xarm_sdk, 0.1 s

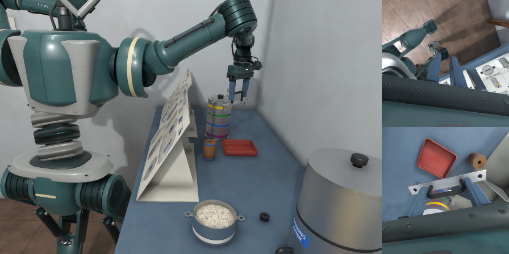R 297 -536 253, 0 0 -100, -78 63 0, 71. L 281 110 321, -1 0 -100, 80 -59 -1, 18. Base. Camera -739 -478 521, 92 11 -38, 14 -99 5
right.set_servo_cartesian([296.6, -535.7, 252.6, -179.9, 0.2, -129.0])
right.set_gripper_position(547)
left.set_servo_cartesian([281.2, 109.8, 320.9, -179.6, 0.0, 53.5])
left.set_gripper_position(137)
base.move(0.0, 0.0, 0.0)

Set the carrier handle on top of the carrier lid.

right.set_servo_cartesian([348.9, -521.4, 277.6, -179.7, 0.4, -123.3])
right.set_gripper_position(445)
left.set_servo_cartesian([281.1, 109.9, 321.0, -179.6, 0.1, 53.5])
base.move(0.1, 0.0, 0.0)
